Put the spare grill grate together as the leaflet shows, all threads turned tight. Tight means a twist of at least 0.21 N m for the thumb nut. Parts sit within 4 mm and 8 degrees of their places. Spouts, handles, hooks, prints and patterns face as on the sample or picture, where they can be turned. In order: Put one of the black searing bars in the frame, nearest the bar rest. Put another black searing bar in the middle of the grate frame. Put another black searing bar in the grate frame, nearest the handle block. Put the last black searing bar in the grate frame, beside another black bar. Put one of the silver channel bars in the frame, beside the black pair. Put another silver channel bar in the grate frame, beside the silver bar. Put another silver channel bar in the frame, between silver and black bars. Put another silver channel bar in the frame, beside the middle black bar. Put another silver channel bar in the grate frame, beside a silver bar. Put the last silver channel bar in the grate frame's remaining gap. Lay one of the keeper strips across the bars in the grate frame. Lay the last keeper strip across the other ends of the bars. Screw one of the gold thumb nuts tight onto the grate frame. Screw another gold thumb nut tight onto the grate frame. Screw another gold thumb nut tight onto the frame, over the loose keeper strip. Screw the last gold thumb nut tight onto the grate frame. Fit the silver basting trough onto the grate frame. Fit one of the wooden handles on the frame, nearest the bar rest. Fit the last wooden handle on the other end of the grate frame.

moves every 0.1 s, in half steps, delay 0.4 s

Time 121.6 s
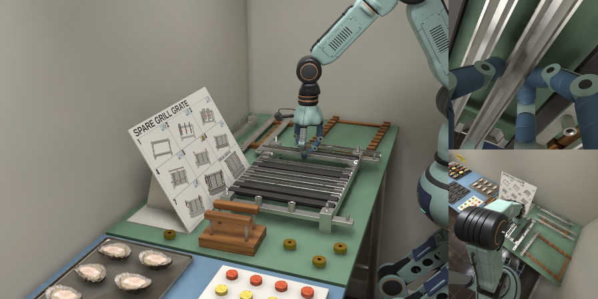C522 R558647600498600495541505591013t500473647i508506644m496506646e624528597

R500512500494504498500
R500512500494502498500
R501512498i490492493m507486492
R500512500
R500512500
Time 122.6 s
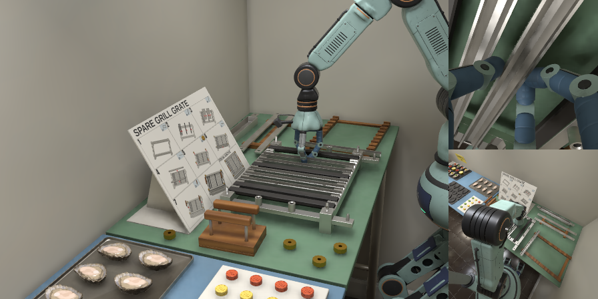C522 R558652599500600490543509590013t500473647i508506644m496506646e620530598

R500500500t500508497i495496497m507494495
R500500500500502500500t500501500i499500500m501500500
R500494500t500498500i502501500m498501500
R501486498t500496500i503501500m496501500
R500480497500498500500t500489499i513506500m485506499
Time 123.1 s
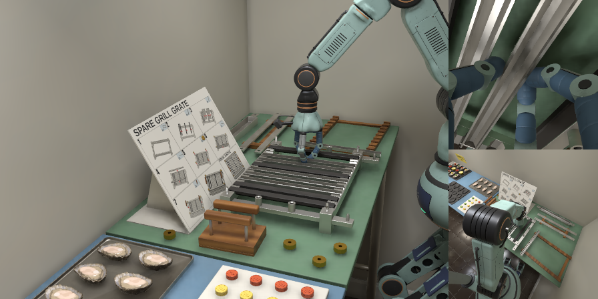C522 R558652599500600490543509590013t500473647i508506644m496506646e620530598

R502476501t500488499i517508501m475510499
R511468514t500490499i513507502m481508500
R524462530t500499500m490504501
R544472554503502500500t500507501i503501501m498500501
R563486575506502499500t500509501
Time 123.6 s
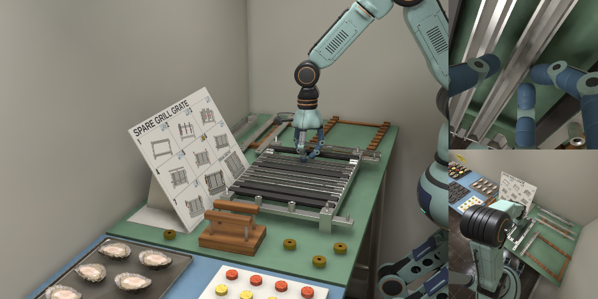C522 R558649599500600490543509590038t500463646i519512645m483512646e623529598

R569496583506502499500
R572498585504502501500
R572500585504504501500
R571502581506504499500
R563510572
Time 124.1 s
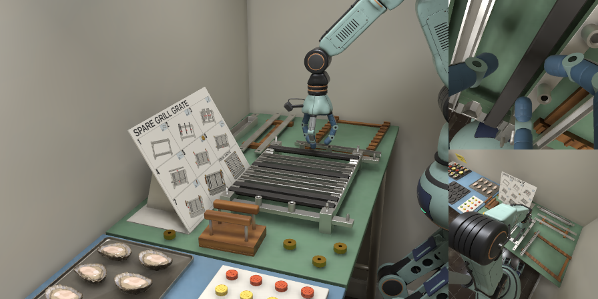C522 R571643615499600493545507589046t500468647i526515646m473516647e634524600

R550520559504500498500
R532526539
R516526518503500500500
R505516507
hold
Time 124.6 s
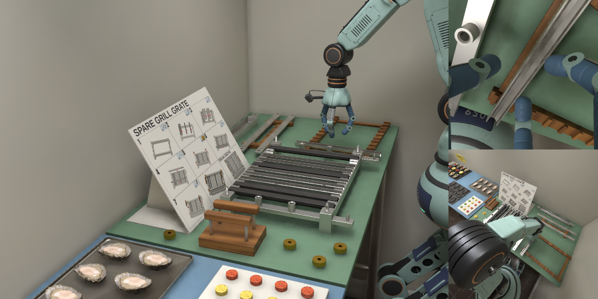C522 R588645636498600496546505588046t500469647i526515646m473516647e640522602

R500502500
hold
R500502500t500498499i502501500m498501500
R499512502
R497524500t500499500
R497532500
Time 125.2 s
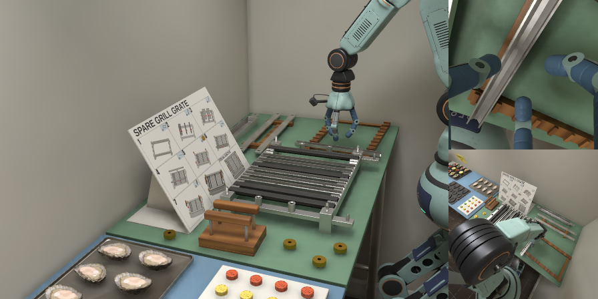C522 R590648638498600497546504588046t500469647i526515646m473516647e638523604

R497532500
R497526500
R500520500
R500516500
R500514500
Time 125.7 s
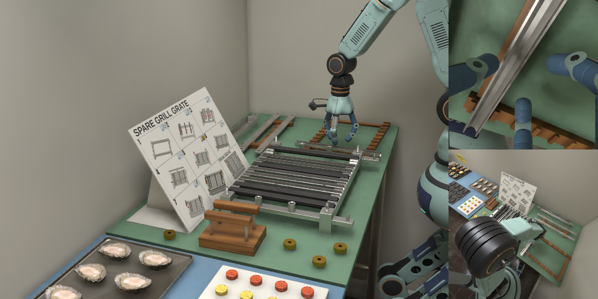C522 R590654639498600497546503589049t500467647i528516646m472517647e633525607

hold
R500502500
hold
hold
Rt500505500i496498500m505497500
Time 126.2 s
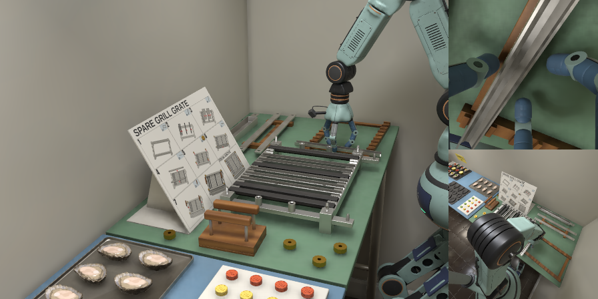C522 R589659639498600497546503588049t500467647i528516646m471517647e630527609

R500500500500502500500
Rt500506500i496498500
R500500500500500500500t500500499i496498500m505497500
Rt500499500i496498500m505497500
Rt500498500i496498500m505497500
Ri496498500m505497500
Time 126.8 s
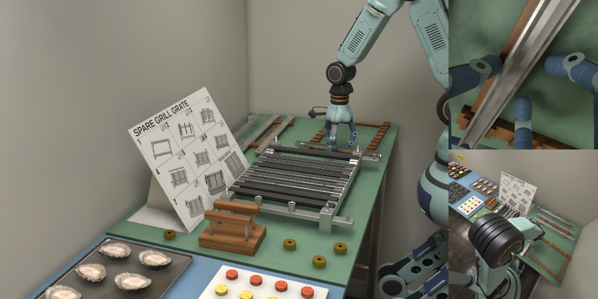C522 R589659639498600497547503588042t500471647i525515646m475514647e631526608

Ri496497500m505497500
Ri496497500m505497500
Ri496497500m505497500
Ri496498500m505497500
Ri496498500m505497499
